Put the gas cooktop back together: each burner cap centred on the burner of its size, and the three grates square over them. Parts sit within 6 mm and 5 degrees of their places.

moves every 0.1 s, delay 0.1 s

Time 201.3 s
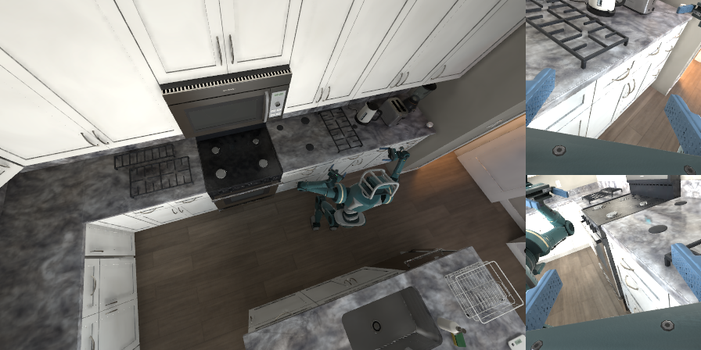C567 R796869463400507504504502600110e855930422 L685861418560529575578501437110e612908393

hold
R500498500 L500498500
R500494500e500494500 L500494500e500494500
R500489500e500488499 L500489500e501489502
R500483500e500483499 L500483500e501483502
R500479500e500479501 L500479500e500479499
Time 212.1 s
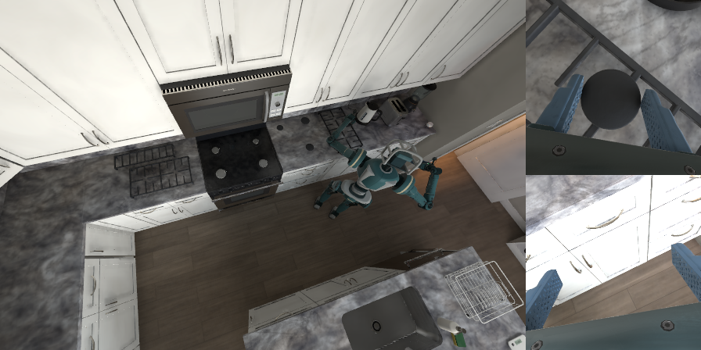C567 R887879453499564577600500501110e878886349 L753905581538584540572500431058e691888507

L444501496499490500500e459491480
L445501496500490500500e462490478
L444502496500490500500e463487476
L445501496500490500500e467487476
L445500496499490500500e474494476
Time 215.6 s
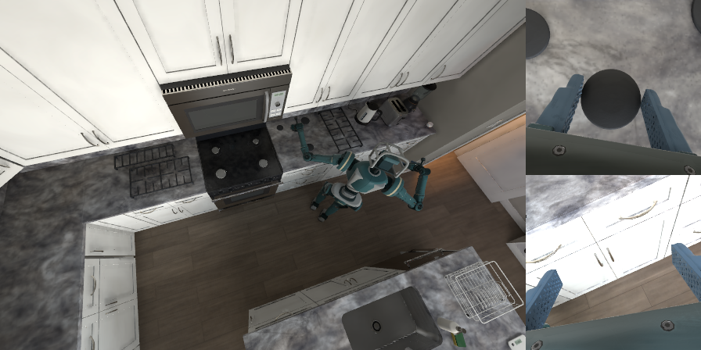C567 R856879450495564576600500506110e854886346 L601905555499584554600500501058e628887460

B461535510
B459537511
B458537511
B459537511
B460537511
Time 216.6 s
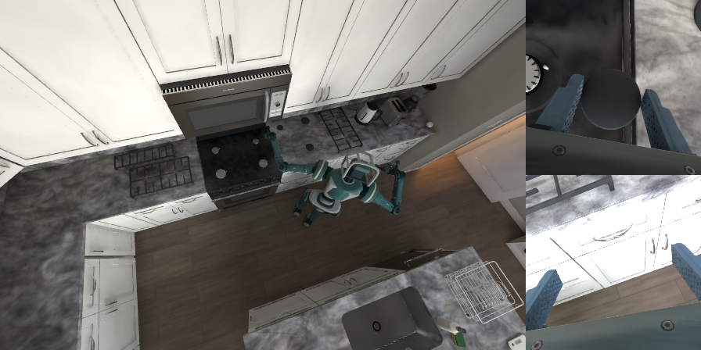C567 R796879441490564576599500513110e802886338 L532905526495584554600500509058e567887434

B470527508
B474523507
B478520506
B482517505
B486513504
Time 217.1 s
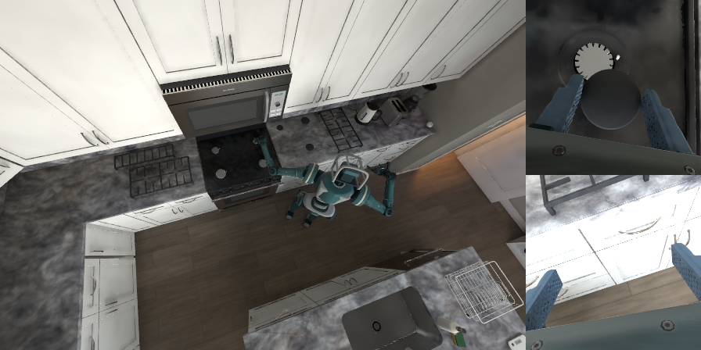C567 R775879437488564575599500516110e783886334 L510905515494584554599500511058e546887423

B490509502
B494505501
hold
hold
hold
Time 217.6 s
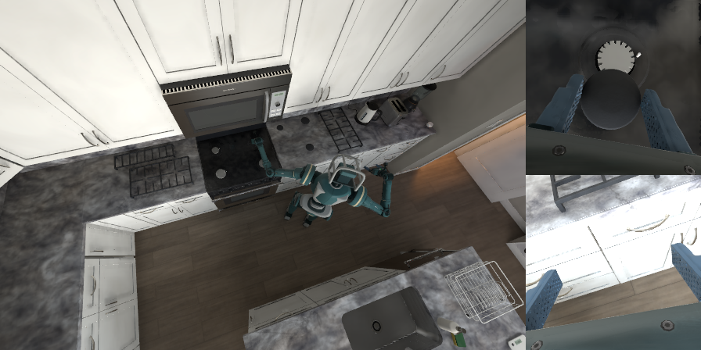C567 R770879436487564575599500517110e777886332 L504905512493584554599500512058e539887419

hold
hold
L500507503
L500515507500499500500
L500523510500498500500
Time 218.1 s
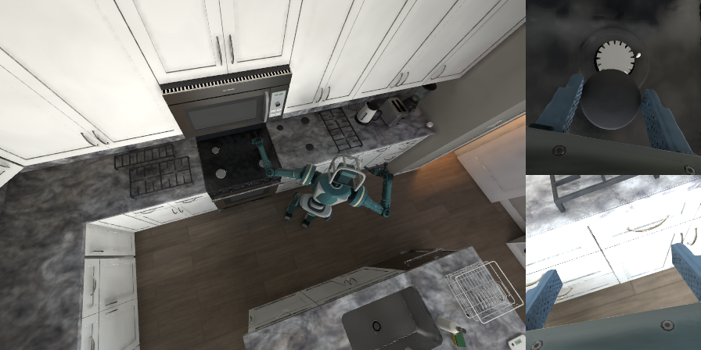C567 R770879436487564575599500517110e777886332 L504907513493584554599500512058e539887419

L500527511500498500500
L500524510500498500500
L500516508
L500507504
hold
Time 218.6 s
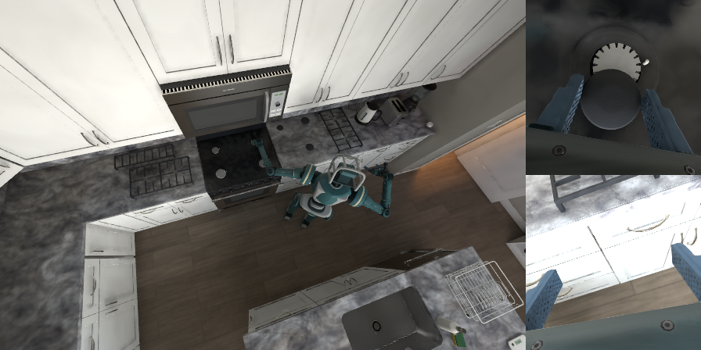C567 R770879436487564575599500517110e777886332 L504919518492584553599500516058e541889422

hold
L499502509
L499505518
L499506521
L499508519
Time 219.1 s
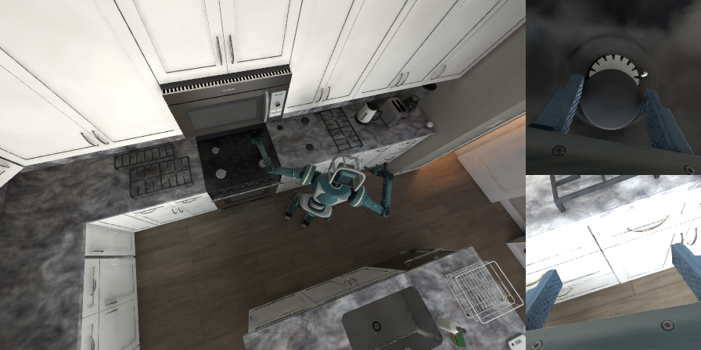C567 R770879436487564575599500517110e777886332 L503920523492584553599500516058e541887426

L499508511
L500507504
L500504500
hold
L500502499500500500500
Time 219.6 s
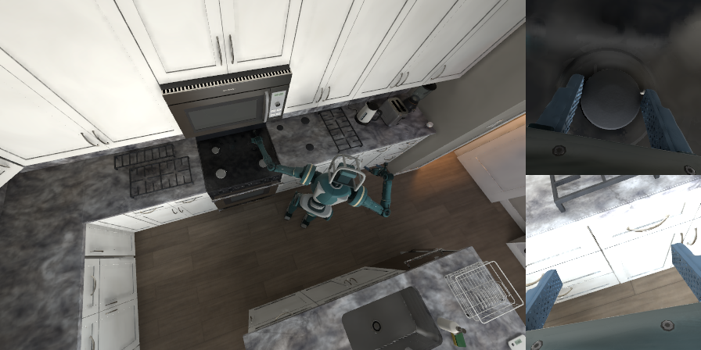C567 R770879436487564575599500517110e777886332 L503923527491584554599500516058e542885431

hold
hold
L500502500499500500520
hold
L500502500
hold
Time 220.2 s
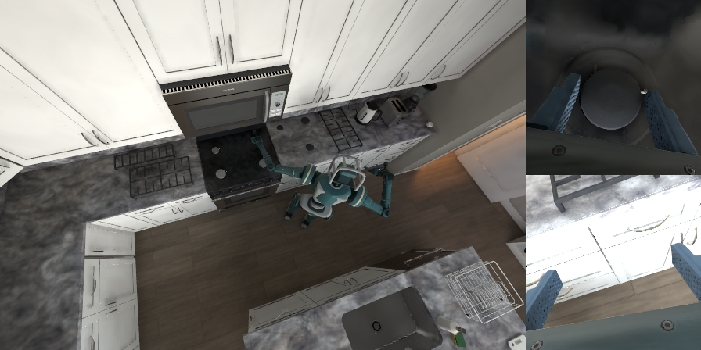C567 R770879436487564575599500517110e777886332 L503924527491584554599500516069e542885431

R499500501 L500499500
R491502505500499500500 L500495499
R482503511500498500500 L500489497
R471505519500496500500 L500482495
R462507524500495500500e507501527 L501477495
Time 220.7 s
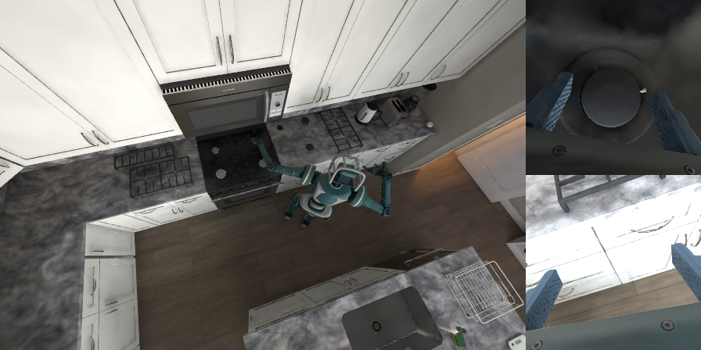C567 R766880439486565575598501518110e778885334 L503921526491584554599500516078e541884430

R456508527500495500500e503511538 L505471496501501500500
R455509528500495500500e498517545 L510469499502502500500
R455508528500494500500 L518474505503504499500
R454509529500494500500 L526480511504505499500
R454509529500495500500 L531489516504506499500
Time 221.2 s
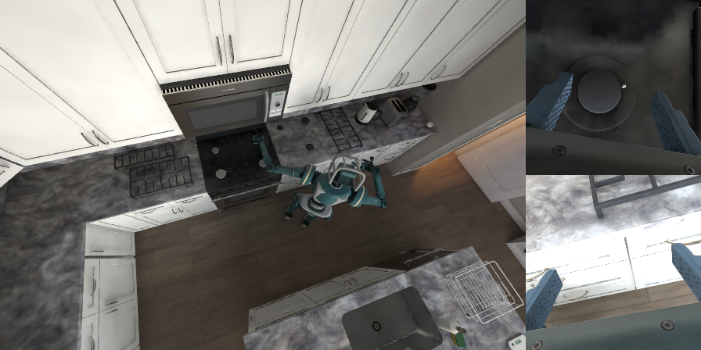C567 R743885452479565573596500527110e778891354 L508907526493582556599499512078e540882428

R454508528500495500500 L532496519505507499500
R455508528500494500500 L532498520505507499500
R455509528500494500500 L532499520505507499500
R455509527500495500500 L532499520505507499500e506504509
R455508528500495500500 L533500520505507499500
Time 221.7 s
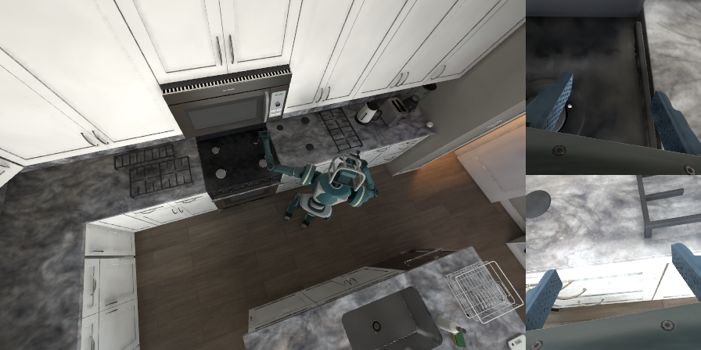C567 R715891469471566569592500538110e765899384 L526903537502577564600498499078e542883432

R455508528500495500500 L533500520505507499500
R455509528500495500500 L532498519506507499500
R455509528499495500500 L532498519506507499500
R456509528499495500500 L532499519505507499500
R456509528500494500500e467499527 L533499520505507500500
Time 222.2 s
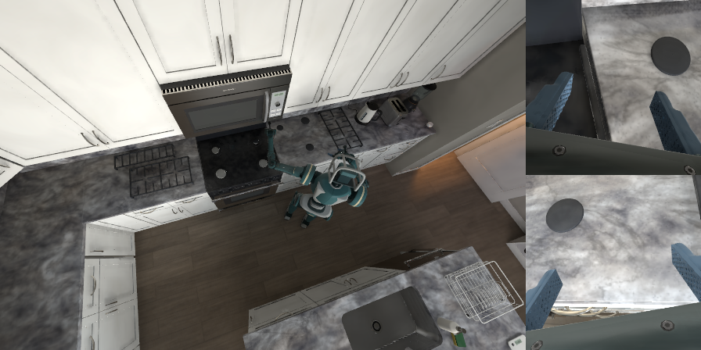C567 R692895483466567566589500546110e753899400 L542903548510571570599498487078e544883436

R455509529500494500500 L533499520505507500500
R455509528500495500500 L532499519505507499500
R456509528500495500500 L531499518505507499500
R458509527500495501500 L528498516505506499500
R461508525500495501500 L524498513504505499500
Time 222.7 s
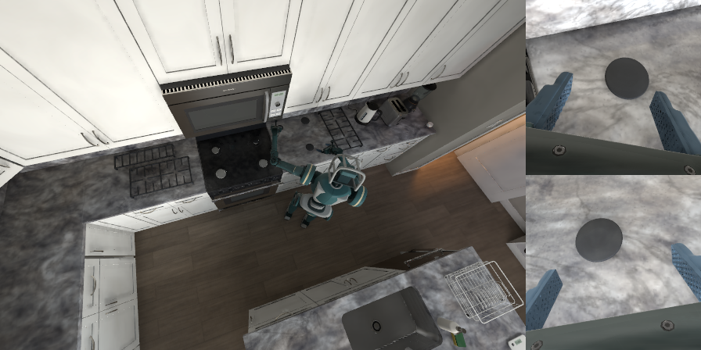C567 R667901498460568561583499555110e734896414 L559903559520564574597499475078e550885445

R470506519500497500500 L516499509503504500500
R480504513500498500500 L511499507502503500500
R491502507 L506499504
R498500503 L502500501
hold
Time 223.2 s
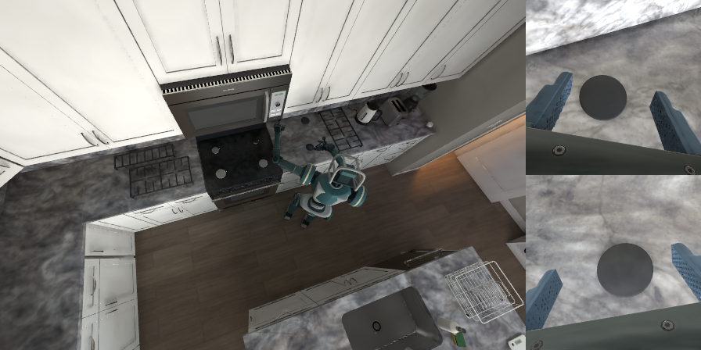C567 R652904506457568559580499560110e721892420 L567902564525560576595500469078e555886449

R500500500
R500502501 L500502501500500500522
R499510504 L502509505
R496520508e499498501 L503519510
R494531514 L504531516
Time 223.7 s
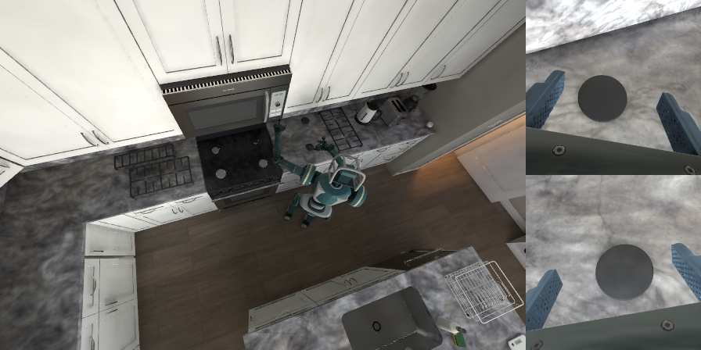C567 R651908508457568559580500560110e721891420 L567906566525561576595500469100e557887451

R493537517500499500500 L504537519
R493537512 L504535515
R496530507 L503529509
R498520503 L501519504
R499510501 L500510501
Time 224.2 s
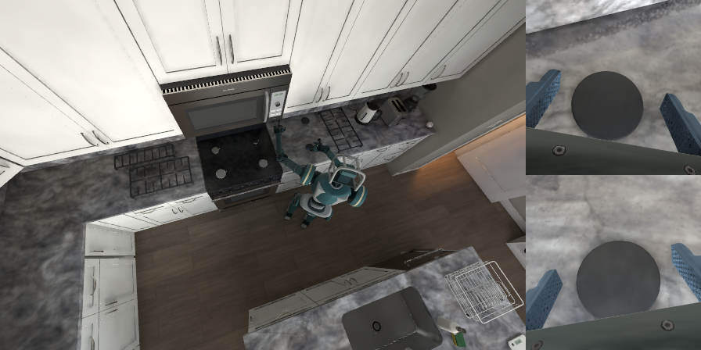C567 R649924514456568558580500560110e715893420 L569923573525561576595500469100e566890456

R500504500 L500504500
hold
hold
hold
L499502500
L499503500
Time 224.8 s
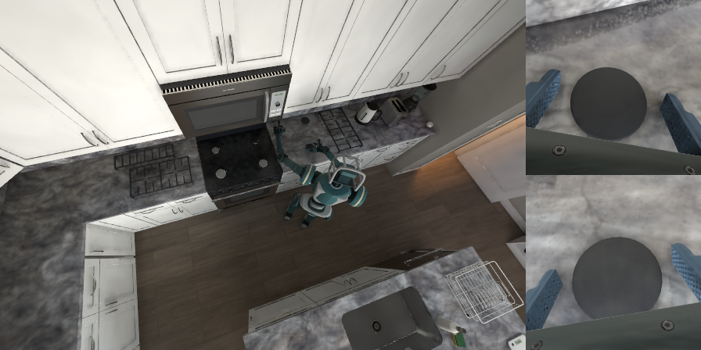C567 R648926514456568559580500560110e714893420 L569924573525560576595500469101e567891457

hold
hold
R500501500
R500502500
hold
hold
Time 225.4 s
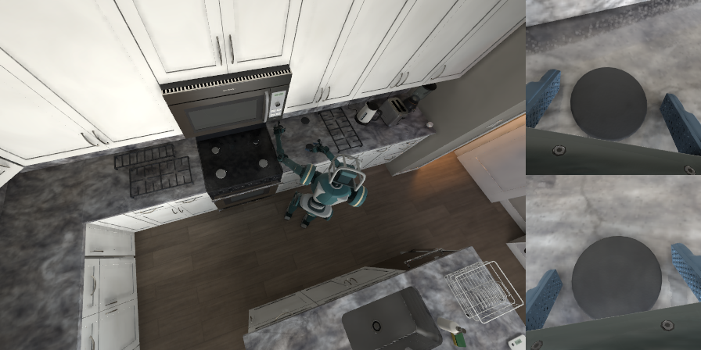C567 R649926514456568559580500560110e714894420 L569924573525560576595500469101e567891457

hold
R499501501500500500460 L500503500500500501460
R499501501500500500460 L499503500500500501460
R500501501500500500460 L499503500500500501460
R500501501500500500460 L498503501500500501460
R501501501500501500460 L498503501500500501460
